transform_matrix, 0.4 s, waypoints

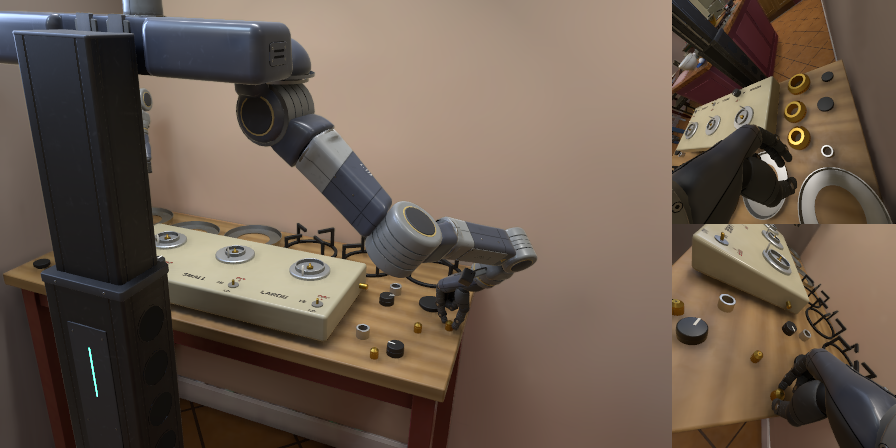R 309 -514 23, 0 -1 -100, 50 87 -1, 5, tips 15 33 125, 15 62 126, 6 44 74, -10 40 66, -21 39 59. L 473 453 158, 15 8 -99, 85 49 17, 21, tips 15 -29 124, 23 -65 125, 6 -65 126, -10 -40 66, -21 -39 60. Base. Camera -706 -613 637, 87 32 -37, 36 -93 3
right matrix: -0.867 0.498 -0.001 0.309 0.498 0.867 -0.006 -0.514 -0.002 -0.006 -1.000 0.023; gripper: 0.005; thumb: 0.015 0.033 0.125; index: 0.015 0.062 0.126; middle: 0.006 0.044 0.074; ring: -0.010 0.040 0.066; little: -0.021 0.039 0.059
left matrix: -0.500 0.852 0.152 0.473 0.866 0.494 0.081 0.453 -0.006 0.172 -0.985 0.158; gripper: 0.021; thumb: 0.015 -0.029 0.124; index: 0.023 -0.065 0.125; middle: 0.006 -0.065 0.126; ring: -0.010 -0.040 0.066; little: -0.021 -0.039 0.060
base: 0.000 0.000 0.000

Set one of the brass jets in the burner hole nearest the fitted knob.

right matrix: -0.878 0.479 0.002 0.309 0.479 0.878 -0.006 -0.513 -0.004 -0.004 -1.000 0.035; gripper: 0.000; thumb: 0.016 0.046 0.120; index: 0.017 0.047 0.121; middle: 0.006 0.044 0.070; ring: -0.010 0.040 0.062; little: -0.021 0.039 0.056
left matrix: -0.500 0.853 0.152 0.473 0.866 0.494 0.081 0.453 -0.006 0.172 -0.985 0.158; index: 0.023 -0.065 0.126
